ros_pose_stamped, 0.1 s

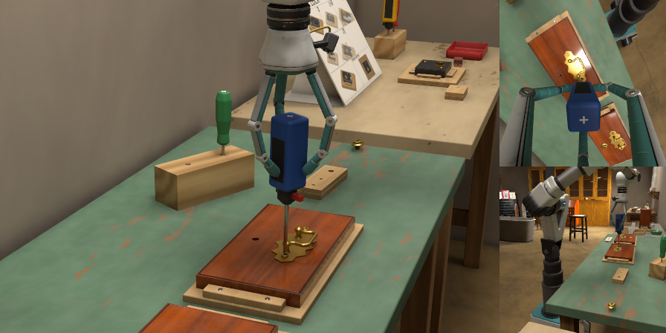R 405 204 1025, -1 -2 -100, -58 81 -1, 41, tips 0 -28 198, 24 14 199, -20 13 198. Base. Camera -45 1257 1428, 41 -85 -33, -90 -44 1
pose: {position: {x: 0.4046, y: 0.2037, z: 1.0251}, orientation: {x: 0.305, y: -0.952, z: 0.009, w: 0.009}}
gripper: {position: 0.0406}
thumb: {thumb_x: 0.0000, thumb_y: -0.0285, thumb_z: 0.1984}
index: {index_x: 0.0238, index_y: 0.0138, index_z: 0.1990}
middle: {middle_x: -0.0203, middle_y: 0.0131, middle_z: 0.1984}
base: {forward: 0.0000, left: 0.0000, turn_left: 0.000}

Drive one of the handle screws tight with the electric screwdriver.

pose: {position: {x: 0.4047, y: 0.2031, z: 1.0211}, orientation: {x: 0.306, y: -0.952, z: 0.010, w: 0.010}}
gripper: {position: 0.0258}
thumb: {thumb_x: 0.0000, thumb_y: -0.0042, thumb_z: 0.1914}
index: {index_x: -0.0076, index_y: -0.0078, index_z: 0.1853}
middle: {middle_x: 0.0067, middle_y: -0.0027, middle_z: 0.1880}
base: {forward: 0.0000, left: 0.0001, turn_left: 0.000}
